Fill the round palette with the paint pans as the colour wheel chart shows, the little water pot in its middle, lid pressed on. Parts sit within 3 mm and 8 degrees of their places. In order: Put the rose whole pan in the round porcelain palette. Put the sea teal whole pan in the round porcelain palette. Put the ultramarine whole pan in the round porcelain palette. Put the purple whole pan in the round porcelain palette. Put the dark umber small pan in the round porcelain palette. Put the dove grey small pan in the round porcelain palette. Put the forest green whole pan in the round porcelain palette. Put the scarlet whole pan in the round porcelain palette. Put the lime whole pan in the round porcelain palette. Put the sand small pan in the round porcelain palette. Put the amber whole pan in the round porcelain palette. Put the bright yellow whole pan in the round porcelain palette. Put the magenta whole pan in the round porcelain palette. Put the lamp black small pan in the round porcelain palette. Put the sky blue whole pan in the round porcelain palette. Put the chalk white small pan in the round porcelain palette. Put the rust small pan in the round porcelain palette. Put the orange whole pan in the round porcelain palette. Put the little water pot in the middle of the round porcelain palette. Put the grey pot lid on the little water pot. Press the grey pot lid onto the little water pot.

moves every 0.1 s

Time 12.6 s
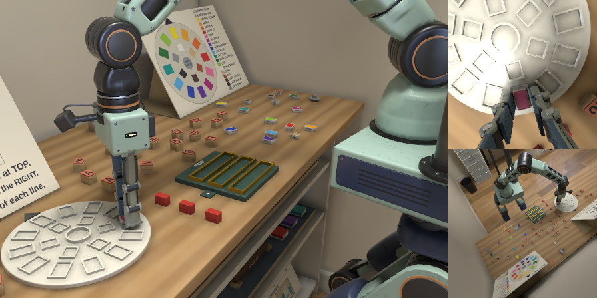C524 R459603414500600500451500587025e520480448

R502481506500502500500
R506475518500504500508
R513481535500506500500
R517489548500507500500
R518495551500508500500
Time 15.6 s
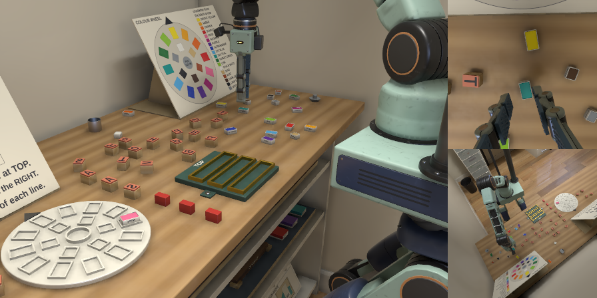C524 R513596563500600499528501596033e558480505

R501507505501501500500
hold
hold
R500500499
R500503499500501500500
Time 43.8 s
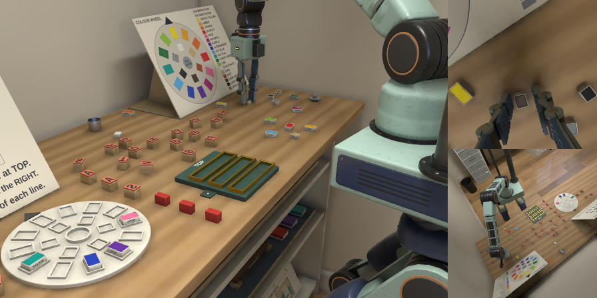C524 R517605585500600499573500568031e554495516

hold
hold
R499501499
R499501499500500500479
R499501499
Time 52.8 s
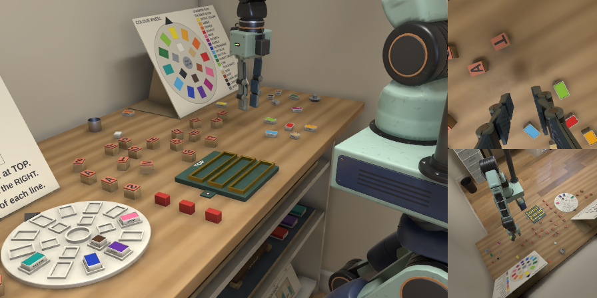C524 R517593537500600499574501568031e558465484

R524500548501503499500
R524500550501503500500
R524501550501503500500
R523501548501503500500
R523501549501503500500
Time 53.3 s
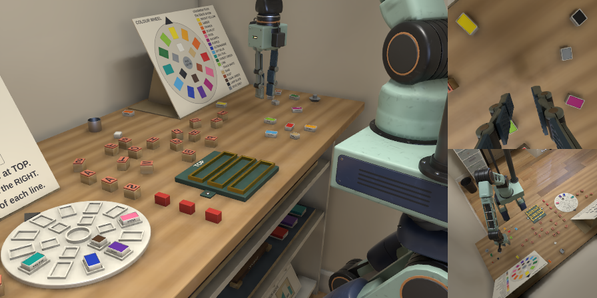C524 R530593564500600499577500564031e562472498

R523504549501503500500
R522511545501503500500
R520518539501503500500
R512524524
R504526509
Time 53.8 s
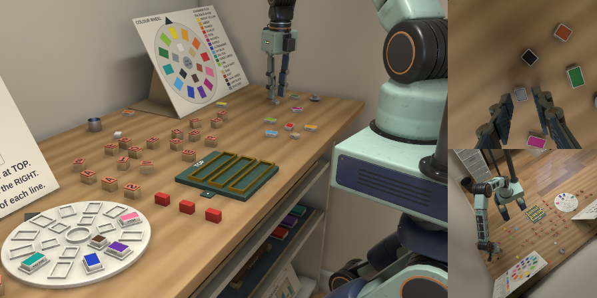C524 R540602583500600499580501560031e564485512

R499517501501500500500
hold
hold
hold
R500500500500500500479
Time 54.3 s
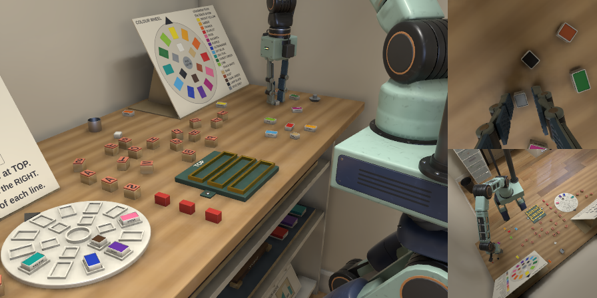C524 R539604583500600500580500560031e564487514

hold
hold
hold
hold
hold
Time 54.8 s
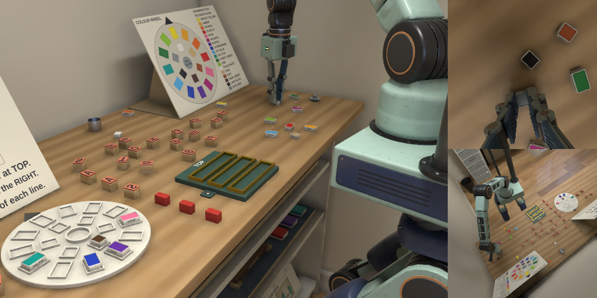C524 R539604583500600500580500560016e564487514

R500498499
R499485498
R497473495500498500500
R488473480500494500500
R479482464500492500500
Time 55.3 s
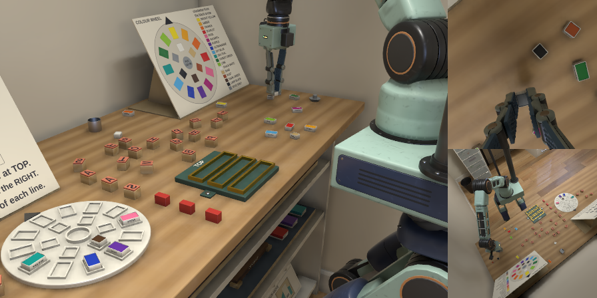C524 R536595577500600500576500565016e564481509

R474489456500490499500
R473495455499490499500
R473499454499490500500
R473500453499490500500
R473500453499490500500
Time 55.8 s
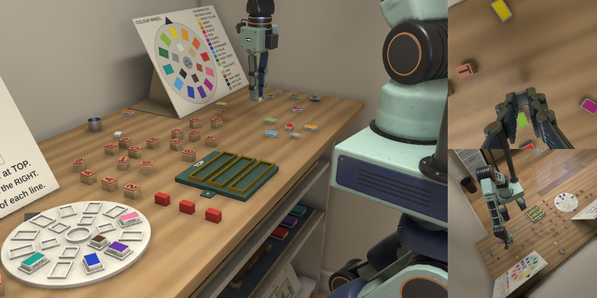C524 R521593552500600500563499578016e560471495

R472500453499490500500
R472500453499490500500
R472499454500490500500
R473500455500490500500
R473500454499489500500
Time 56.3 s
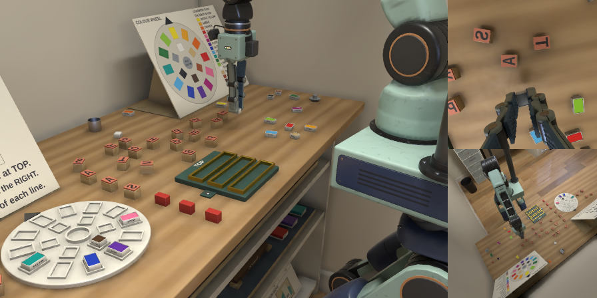C524 R506593526501600501546499589016e556465483

R473500454499490500500
R473500454499490500500
R472500453499490500500
R473500453499490500500
R473500453500490501500
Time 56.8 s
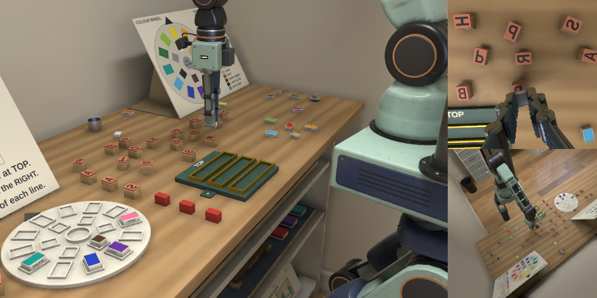C524 R491593501501600500528500596016e551464475

R473500454500490501500
R472500454499490500500
R472500453499490500500
R473500454499490500500
R473500453500489501500
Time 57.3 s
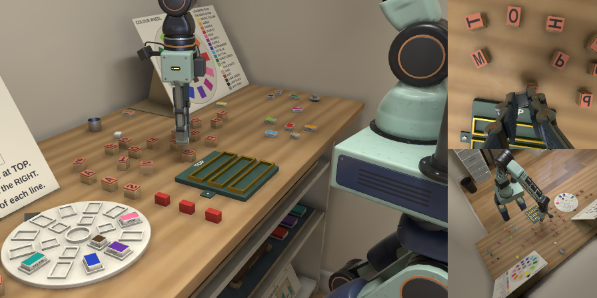C524 R476593475501600500509500600016e543466468

R473500454500490501500
R473500453499490500500
R473500454499490500500
R473500453500490500500
R473500454500490501500
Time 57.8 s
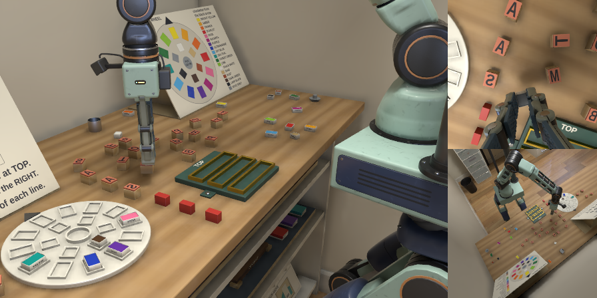C524 R461593450501600500489500599016e532471460

R473500454500490501500
R473500453499490501500
R473500454499489501500
R473500454500489500500
R473501453500490500500
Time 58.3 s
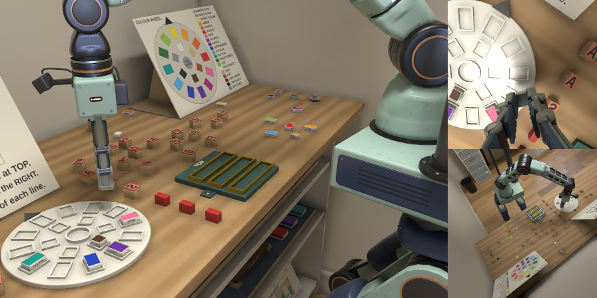C524 R446593424501600500470500595016e520480450

R474502454500490501500
R473502454499490501500
R474505455499490501500
R476509459500491501500
R483516470500493501500
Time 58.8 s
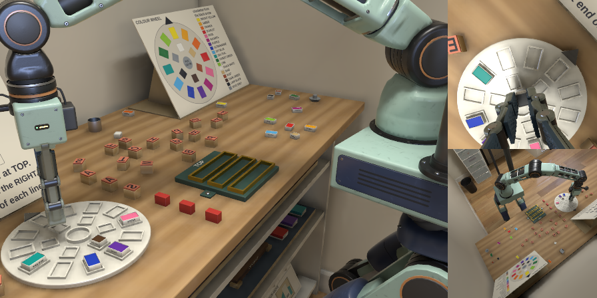C524 R432596400501600500453500588016e508497437

R490519484500496501500
R495513494499498501500
hold
hold
hold
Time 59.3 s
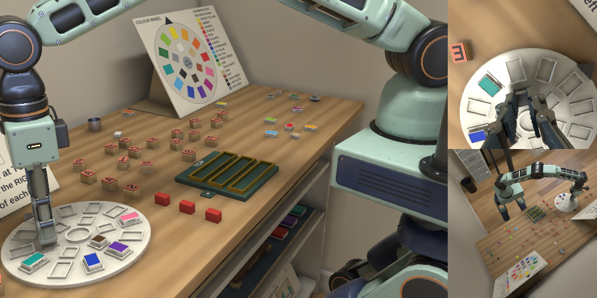C524 R431600398501600500451501587016e505503434

hold
R500502500
R500503500
R500506500
R500507500
R500505500
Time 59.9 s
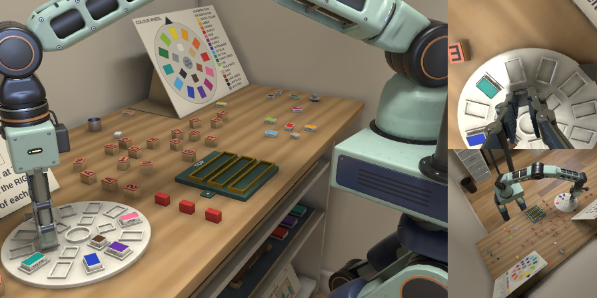C524 R431602398501600500451501587016e505503434

hold
R500502500500499500500
hold
hold
R500502500500500500514
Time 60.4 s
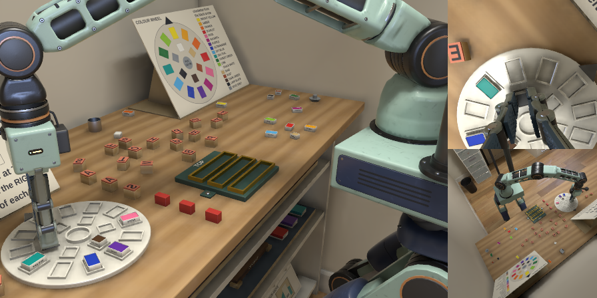C524 R431602398500600500450500587016e505503434

R500502500500500500507
hold
hold
R500498501
R503486504500502500500
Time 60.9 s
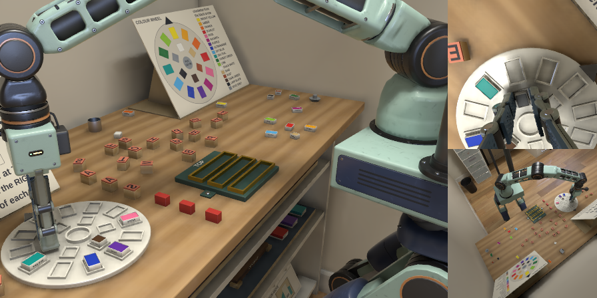C524 R431602398500600500450500587023e505503434

R507474511500503500510e508481511
R516475526500506500500e514470522
R524486540500508500500
R529492546500509500500
R530496547500509499500
